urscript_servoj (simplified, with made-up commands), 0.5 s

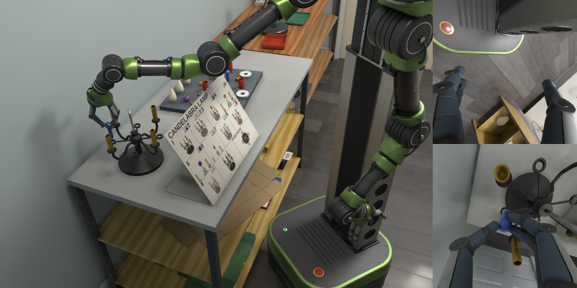R joints 11 51 51 -10 -62 -166, 794 -381 974, 1 -1 -100, -91 41 -1, 16, tips 0 -18 145, 12 15 147, -12 15 147. L joints 1 -25 71 -1 -109 -1, 20 222 576, -39 0 -92, -92 0 39, 126, tips 0 75 145, 12 -74 147, -12 -74 147. Torso joints 632. Base. Camera 877 912 1810, -29 -73 -62, -91 42 -7
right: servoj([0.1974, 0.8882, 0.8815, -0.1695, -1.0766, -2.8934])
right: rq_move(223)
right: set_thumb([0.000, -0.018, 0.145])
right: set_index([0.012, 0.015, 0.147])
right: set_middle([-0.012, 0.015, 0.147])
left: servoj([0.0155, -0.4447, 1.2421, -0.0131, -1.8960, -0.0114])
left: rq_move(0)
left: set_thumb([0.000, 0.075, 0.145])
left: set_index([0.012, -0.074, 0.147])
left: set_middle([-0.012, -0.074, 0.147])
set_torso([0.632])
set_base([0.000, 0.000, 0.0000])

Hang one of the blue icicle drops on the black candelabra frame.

right: servoj([0.1944, 0.8981, 0.8146, -0.1593, -1.0215, -2.8875])
right: rq_move(253)
right: set_thumb([0.000, -0.010, 0.142])
right: set_index([0.012, 0.008, 0.144])
right: set_middle([-0.012, 0.007, 0.144])
set_base([0.000, 0.000, 0.0001])
